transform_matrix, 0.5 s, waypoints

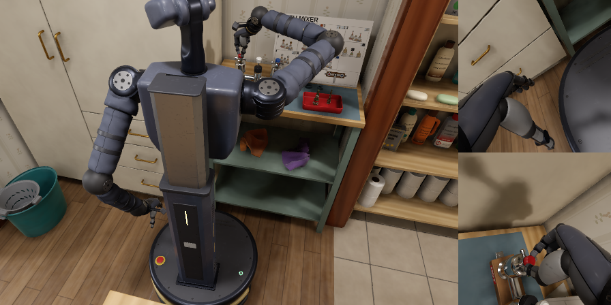R 572 -78 1026, 1 0 -100, 76 65 0, 6, tips 16 31 124, 16 61 125, 6 45 63, -10 43 56, -22 42 51. L 68 242 409, 0 0 -100, -100 0 0, 96, tips 15 12 123, 21 -106 124, 4 -106 125, -13 -107 122, -28 -104 102. Base. Camera -770 -228 1673, 72 10 -68, 16 -99 1
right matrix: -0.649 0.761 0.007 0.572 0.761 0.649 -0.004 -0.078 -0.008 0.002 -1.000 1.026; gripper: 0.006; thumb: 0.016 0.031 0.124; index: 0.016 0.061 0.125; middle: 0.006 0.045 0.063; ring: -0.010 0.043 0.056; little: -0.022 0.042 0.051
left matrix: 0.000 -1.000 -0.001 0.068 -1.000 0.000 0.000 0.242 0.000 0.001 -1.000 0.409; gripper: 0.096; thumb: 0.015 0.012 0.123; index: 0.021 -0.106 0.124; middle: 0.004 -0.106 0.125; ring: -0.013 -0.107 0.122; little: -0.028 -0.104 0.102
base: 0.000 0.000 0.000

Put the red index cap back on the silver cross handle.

right matrix: -0.649 0.760 0.009 0.572 0.760 0.649 -0.003 -0.078 -0.008 0.005 -1.000 1.026; gripper: 0.000; thumb: 0.016 0.038 0.122; index: 0.016 0.056 0.123; middle: 0.006 0.044 0.066; ring: -0.010 0.042 0.060; little: -0.021 0.040 0.057
left matrix: 0.000 -1.000 0.000 0.068 -1.000 0.000 0.000 0.242 0.000 0.000 -1.000 0.409
